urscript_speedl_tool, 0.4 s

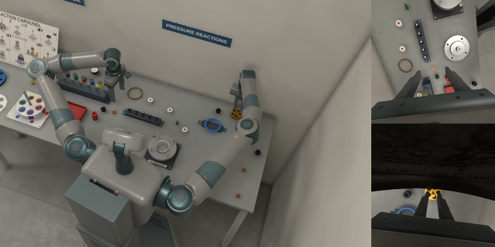R 394 1554 1172, 0 100 -1, 92 0 -40, 26. L -258 1422 1136, 0 100 0, -40 0 -92, 80. Base. Camera 1623, 5 83 56, 100 -6 0

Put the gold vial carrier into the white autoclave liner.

speedl(in_tool([-0.001, 0.001, 0.011, 0.00, -0.01, 0.00]), a=5) # right
rq_move(255) # right
speedl(in_tool([0.000, 0.000, 0.000, 0.00, 0.00, 0.00]), a=5) # left
rq_move(96) # left
set_base([0.000, 0.000, 0.000])
